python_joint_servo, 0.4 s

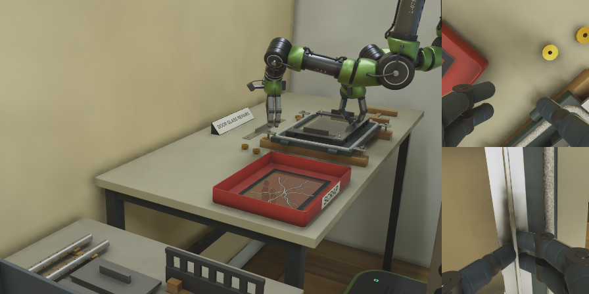R joints -54 -18 112 -28 -74 -123, 280 -7 94, -11 0 -99, -99 -1 11, 0, tips 0 -7 143, 12 7 146, -12 7 146. L joints 15 -2 103 33 -87 114, 472 271 131, -4 6 -100, 59 -81 -7, 39, tips 0 29 146, 12 -27 147, -12 -28 147. Torso joints 815. Base. Camera -204 1729 578, 48 -81 -32, -86 -52 2
right.servo_j([-0.948, -0.318, 1.955, -0.482, -1.295, -2.153])
right.gripper.move(0.000)
right.move_thumb(0.000, -0.007, 0.143)
right.move_index(0.012, 0.007, 0.146)
right.move_middle(-0.012, 0.007, 0.146)
left.servo_j([0.256, -0.027, 1.790, 0.579, -1.516, 1.988])
left.gripper.move(0.039)
left.move_thumb(0.000, 0.029, 0.146)
left.move_index(0.012, -0.027, 0.147)
left.move_middle(-0.012, -0.028, 0.147)
torso.move(0.815)
base.move(0.000, 0.000, 0.000)

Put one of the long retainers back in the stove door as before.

right.servo_j([-0.949, -0.317, 1.951, -0.483, -1.293, -2.151])
right.gripper.move(0.003)
right.move_thumb(0.000, -0.011, 0.144)
right.move_index(0.012, 0.011, 0.146)
right.move_middle(-0.012, 0.011, 0.146)
left.servo_j([0.256, -0.025, 1.788, 0.579, -1.516, 1.989])
left.move_index(0.012, -0.028, 0.147)
